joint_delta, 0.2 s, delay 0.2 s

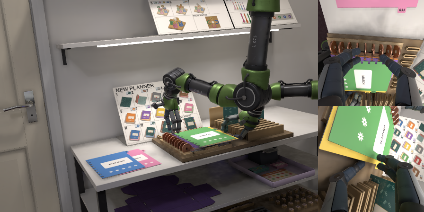R joints -48 -5 95 -4 -72 14, 435 119 838, 69 47 -54, 45 31 84, 27, tips 0 -22 146, 12 21 147, -12 21 146. L joints 22 1 103 18 -69 153, 506 358 884, -1 -1 -100, 100 -7 -1, 44, tips 0 29 146, 12 -32 147, -12 -32 147. Torso joints 697. Base. Camera -796 1016 1295, 89 -41 -21, -43 -90 -8

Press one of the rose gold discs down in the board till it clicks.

R501498500501502496501t500500500i500500500m500500500 L514456549499490492468t500488500i500519500m500519500 B500500500
